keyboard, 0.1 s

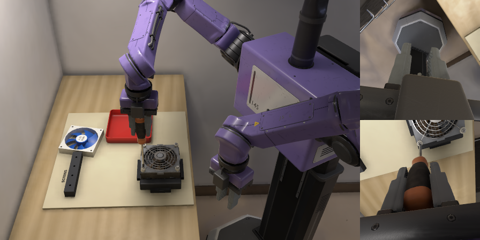R -94 715 816, 0 100 0, 100 0 -5, 30. L 133 765 619, 0 100 0, -68 0 74, 27. Camera 948, 1 64 77, 100 -2 0

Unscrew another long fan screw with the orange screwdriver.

R> e11 x10
